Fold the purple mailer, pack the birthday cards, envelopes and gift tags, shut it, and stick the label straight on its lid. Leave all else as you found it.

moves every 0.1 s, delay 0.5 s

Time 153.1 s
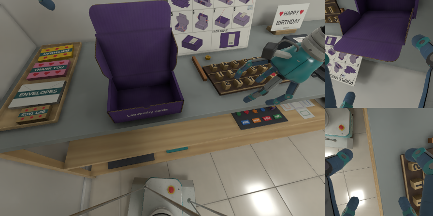C555 R565566311473595513565508576093t500446623i554500623m500553623r447500623e626510249 L461511325531586542448552432114t500564623i595500610m500437623r406500610e386498279 E503556

B496485413
B496483409
B496481408
B496479407
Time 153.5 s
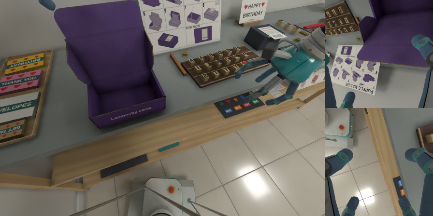C555 R565566311473595513565508576093t500446623i554500623m500553623r447500623e626510250 L461511325531586541447552433114t500564623i595500610m500437623r406500610e386498279 E503556

L500499500 B496477405
B495474407
B495472408
B494470405
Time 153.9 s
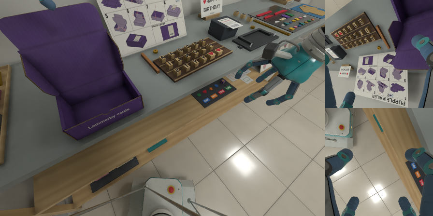C555 R565566310473595513565508576093t500446623i554500623m500553623r447500623e627510249 L461511325531586541447552433114t500564623i595500610m500437623r406500610e386498279 E503556

L501499500 B494467408
B494465408
R501499499 B494463408
L501499500 B494460416
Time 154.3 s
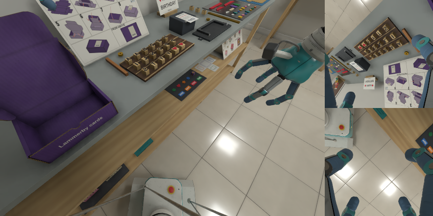C555 R565566310473595513565508576093t500446623i554500623m500553623r447500623e626510249 L461511325531586541447552433114t500564623i595500610m500437623r406500610e386498279 E503556

B493457421
B493455425
B492452426
B493450427
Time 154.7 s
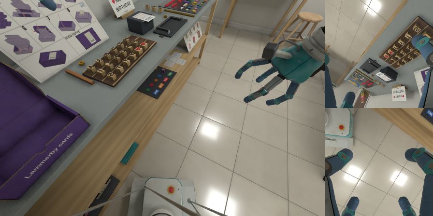C555 R565566310473595513565508576093t500446623i554500623m500553623r447500623e627510249 L461511325531586541447552433114t500564623i595500610m500437623r406500610e386498279 E503556

R500499501 B493448432
B494445442
B494442459
B492440457
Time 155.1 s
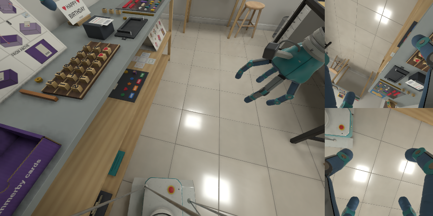C555 R565566310473595513565508576093t500446623i554500623m500553623r447500623e627510249 L461511325531586541447552433114t500564623i595500610m500437623r406500610e386498279 E503556

B491440440
B493440427
B496438430
B499438442
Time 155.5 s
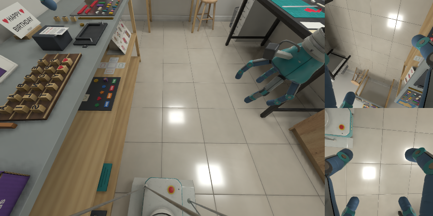C555 R565566310473595513565508576093t500446623i554500623m500553623r446500623e626510249 L462511325531586541447552433114t500564623i595500610m500437623r406500610e386498279 E502556

B502437456
B504436470
L501499500 B506434491
R499499503 L499499501500499500500 B506433509
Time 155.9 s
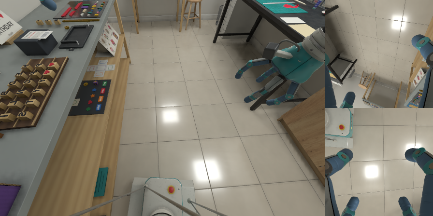C555 R565566311473595513565508576093t500446623i554500623m500553623r446500623e627510250 L462511325531585541447552433114t500564623i595500610m500437623r406500610e386499280 E503556

B505433510
hold
hold
L502499500
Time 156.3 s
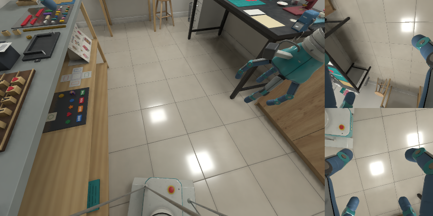C555 R566566310473596513565508576093t500446623i554500623m500553623r446500623e627510250 L462511325531585541447552433114t500564623i595500610m500437623r406500610e386499280 E503556

hold
hold
hold
hold
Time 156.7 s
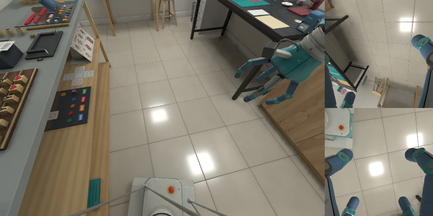C555 R565566311473595513565508576093t500446623i554500623m500553623r446500623e627510250 L461511325531585542448552432114t500564623i595500610m500437623r406500610e386498279 E503556

hold
hold
B500500500
B497500507
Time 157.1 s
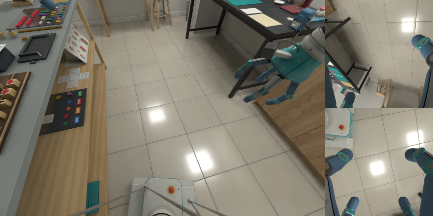C555 R565566311473595513565508576093t500446623i554500623m500553623r446500623e626510249 L461511325531586541448552432114t500564623i595500610m500437623r406500610e386498278 E503556

B491499524
R496495499 L496498496 B486498546
B477500542
R500500501 B470501552
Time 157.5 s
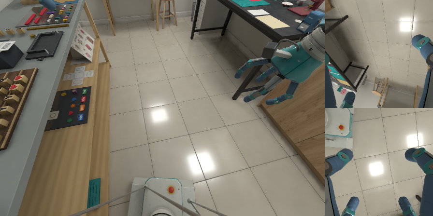C555 R565566311473595513565508576093t500446623i554500623m500553623r446500623e627510249 L461511325531586542448552432114t500564623i595500610m500437623r406500610e386498279 E503556

R500499498 B466503561
B464504569
R499498500 L499499499 B464505577
L499500501 B467505578
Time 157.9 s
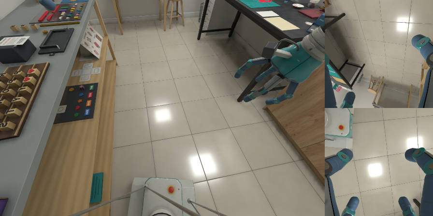C555 R565566311473595513565508576094t500446623i554500623m500553623r446500623e626510250 L461511325531586542448552432114t500564623i595500610m500437623r406500610e386498279 E503556

B473507573
B480508565
B489508551
hold
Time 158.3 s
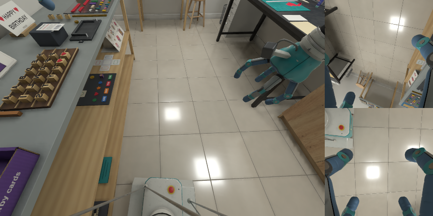C555 R565566311473595513565508576094t500446623i554500623m500553623r446500623e626510250 L461511325531585542448552433114t500564623i595500610m500437623r406500610e385498279 E503556

R501500501 L501500502
R503500499 L503499501
hold
hold
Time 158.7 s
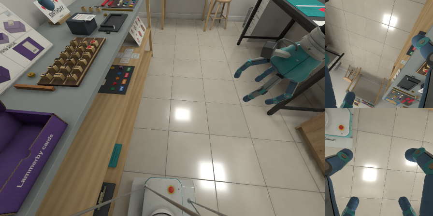C555 R565566311473595513565508576094t500446623i554500623m500553623r446500623e626510250 L461511325531585542448552433114t500564623i595500610m500437623r406500610e385499279 E503556

hold
hold
hold
L500498498
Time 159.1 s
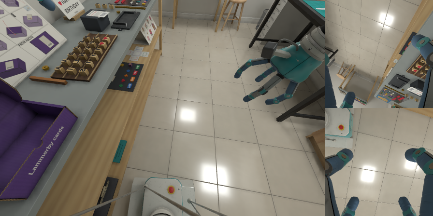C556 R565566311473596512565508576094t500446623i554500623m500553623r446500623e626510249 L461511325531586541448552432114t500564623i595500610m500437623r406500610e385498278 E503556

hold
B500500500 E508498
E529494
E561488
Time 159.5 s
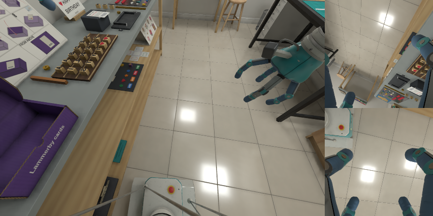C555 R565566311473595513565508576094t500446623i554500623m500553623r446500623e626510249 L461511325531586541448552432114t500564623i595500610m500437623r406500610e386498278 E503556

E595481
E622475
E637472
E637472
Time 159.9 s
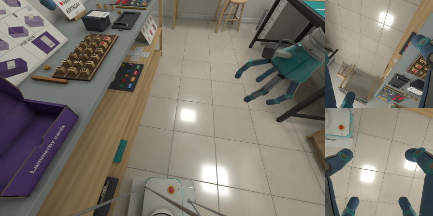C555 R566566310473595513565508575094t500446623i554500623m500553623r446500623e626510249 L462511325531586541447552433114t500564623i595500610m500437623r406500610e386498279 E503556

E624474
E598480
E563487
hold
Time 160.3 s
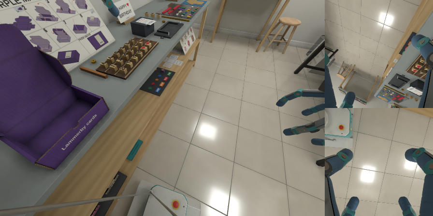C551 R588567283479595521587508549094t500446623i554500623m500553623r446500623e625511205 L495512332543586529428552454114t500564623i595500610m500437623r406500610e408500314 E522552

hold
hold
hold
hold
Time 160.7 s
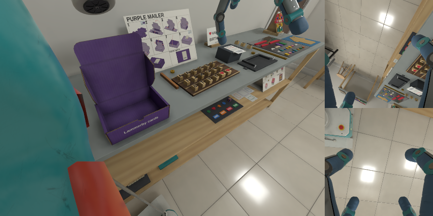C545 R603570229493595529600508497094t500446623i554500623m500553623r446500623e594514142 L549515318552586502414552498114t500564623i595500610m500437623r406500610e465502348 E554545

hold
L487499524500493500500t500501500m500498500
L474499548500485500500
L467499559500482500500t500501500
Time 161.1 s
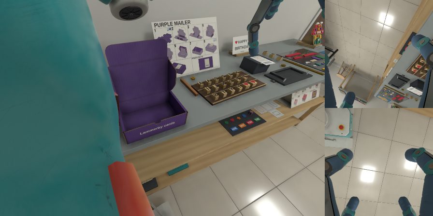C544 R602570217496595529599508486094t500446623i554500623m500553623r446500623e583514132 L558515312552586496415552508114t500564623i595500610m500437623r406500610e479503351 E560544

L468498558500483500500
L469498556500483500500
L468498555500482500500
L462499552500482500500
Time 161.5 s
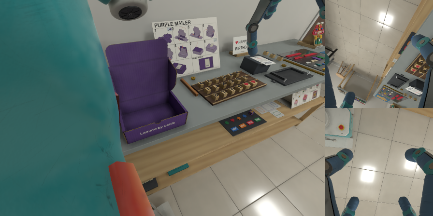C544 R602570217496595530599508486094t500446623i554500623m500553623r446500623e583514132 L556515316552586498415552505115t500564623i595500610m500436623r406500610e475502353 E560544

L456499548500482500500e452490495
L452499543500482500500e452491491
L450499540500482500500e452491488
L448499539501482500500e455493485
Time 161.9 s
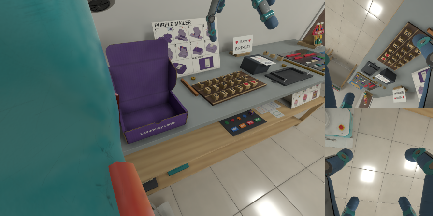C544 R602570217496595530599508486094t500446623i554500623m500553623r446500623e583514132 L543515341550586511416552483117t500565623i595500610m500435623r406500610e454498357 E560544

L448499538501482500500e461497483
L446499534500482500500e463502480
L443499528500482500500e466506477
L439499521500482501500e466510473
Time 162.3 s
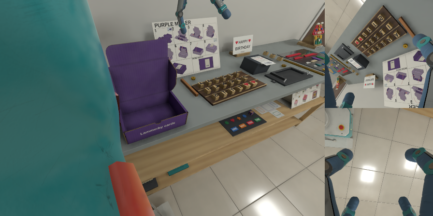C544 R602570217496595530599508486094t500446623i554500623m500553623r446500623e583514132 L525515362546586524424552461117t500565623i595500610m500435623r406500610e433494355 E560544

L437499517500482501500
L436500515500482500500
L437500514500482500500
L436501512499480501500
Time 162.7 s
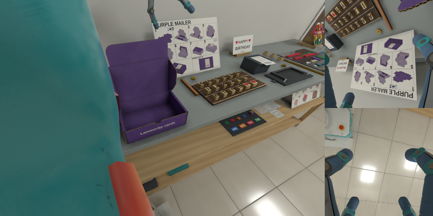C544 R602570217496595529599508486094t500446623i554500623m500553623r446500623e583514132 L502515379538585535437552442117t500565623i595500610m500435623r406500610e415492347 E560544

L436502509497478501500
L436504505495476501500
L436505501494474501500
L436506500493473500500
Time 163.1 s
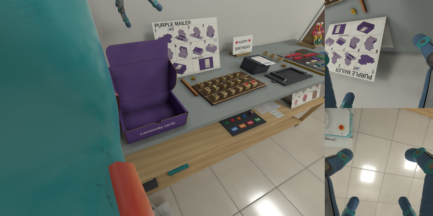C544 R602570217496595530599508486094t500446623i554500623m500553623r446500623e583514132 L476515387528586544454552428117t500565623i595500610m500435623r406500610e401497335 E560544

L436507499492472500500
L437509498491473501500
L437512496491475500500
L439518493490481499500
